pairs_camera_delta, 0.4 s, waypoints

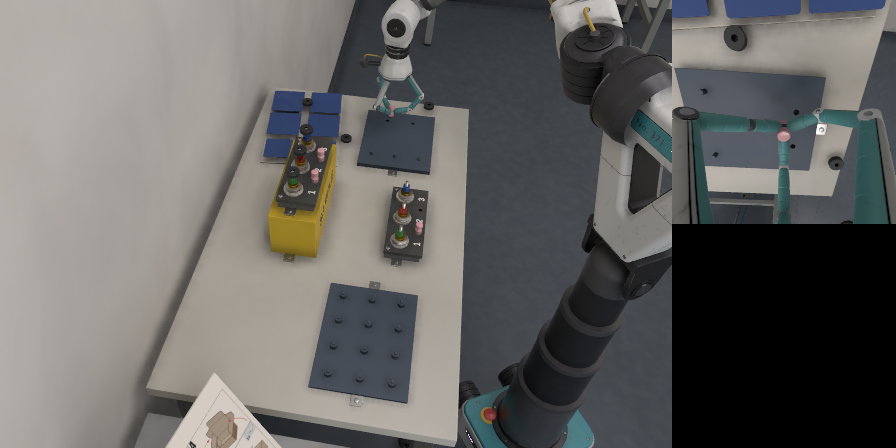R 149 -290 1661, -2 67 74, 59 -59 55, 9, tips 0 -10 167, 9 5 167, -11 6 167. Base. Camera 1063, 2 -67 -74

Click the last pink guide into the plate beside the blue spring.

position x=+27 y=+110 z=-139 rotation rx=+0.3 ry=-19.4 rz=-21.2 grip=-9 thumb thumb_x=+0 thumb_y=+3 thumb_z=-1 index index_x=-5 index_y=-3 index_z=-3 middle middle_x=+6 middle_y=-3 middle_z=-3
